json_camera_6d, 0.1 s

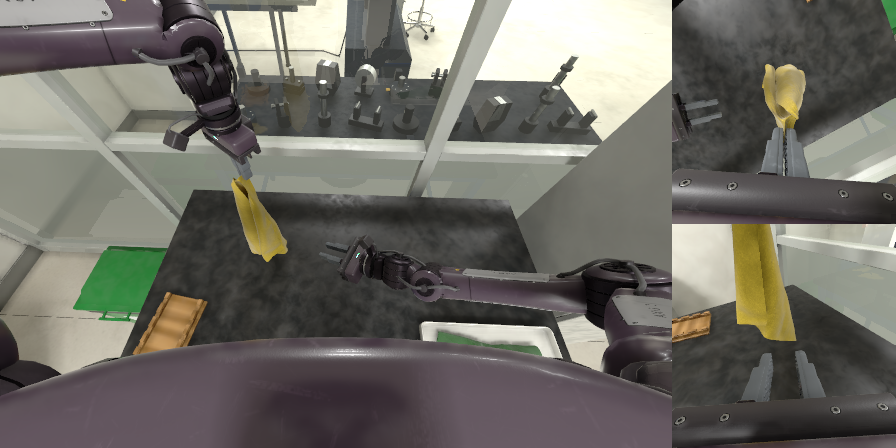R -24 76 708, -82 -17 55, 47 -75 46, 25. L -197 -112 547, 0 53 85, -76 -55 34, 2. Base. Head 0 58. Camera 1620, 0 -53 -85
{"right": {"position": [-0.024, 0.076, 0.708], "rotation": [-0.332, -0.638, -0.694, 0.471, -0.750, 0.464], "gripper": 0.025}, "left": {"position": [-0.197, -0.112, 0.547], "rotation": [-0.645, 0.649, -0.404, -0.764, -0.550, 0.336], "gripper": 0.002}, "base": [0.000, 0.000, 0.000], "head": [0.000, 1.011]}

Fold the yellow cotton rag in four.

{"right": {"position": [-0.024, 0.076, 0.708], "rotation": [-0.332, -0.638, -0.694, 0.471, -0.750, 0.464], "gripper": 0.025}, "left": {"position": [-0.197, -0.112, 0.547], "rotation": [-0.646, 0.648, -0.403, -0.763, -0.551, 0.337], "gripper": 0.001}, "base": [0.000, 0.000, 0.000], "head": [0.001, 1.011]}
